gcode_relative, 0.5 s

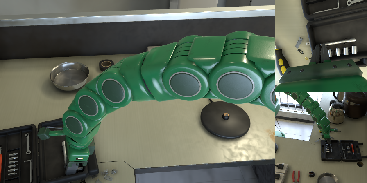R 357 785 27, -5 30 -95, 98 19 0, 7. Camera -129 637 759, 73 -6 -68, -8 -100 0

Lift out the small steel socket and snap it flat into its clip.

G91 G1 X0.1 Y0.6 Z5.0 A0.0 B0.0 C0.0 S4.6
